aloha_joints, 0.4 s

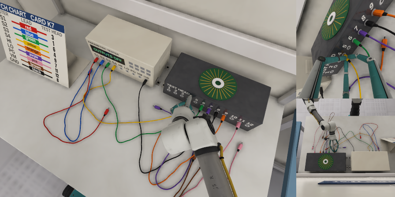R joints 109 63 -104 101 -120 47 48, 743 -290 60, 76 6 -65, -65 -5 -76, 6, tips 0 -2 196, 9 8 198, -10 8 198. Torso joints 254. Base. Camera 386 -288 724, 40 21 -89, 47 -88 0
[1.901, 1.104, -1.818, 1.767, -2.100, 0.815, 0.837, 0.03, 0.000, -0.002, 0.196, 0.009, 0.008, 0.198, -0.010, 0.008, 0.198, 0.254, 0.000, 0.000, 0.000]

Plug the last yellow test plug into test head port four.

[1.895, 1.090, -1.816, 1.740, -2.098, 0.801, 0.830, 0.06, 0.000, 0.001, 0.196, -0.016, -0.004, 0.187, 0.017, -0.003, 0.186, 0.254, 0.000, 0.000, 0.000]
